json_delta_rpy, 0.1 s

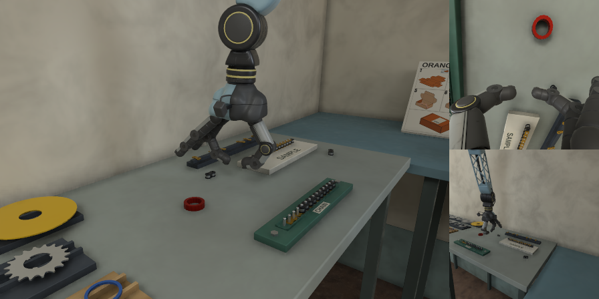R 655 16 917, 5 1 -100, 97 25 5, 27, tips 0 -26 157, 30 125 156, 0 24 160, -30 124 157. Camera 221 524 1159, 65 -70 -30, -74 -68 0

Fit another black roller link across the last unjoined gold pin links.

{"arm": {"position": {"x": 20.9, "y": -2.0, "z": -0.2}, "rotation": {"roll": 0.0, "pitch": 0.1, "yaw": 1.5}}}
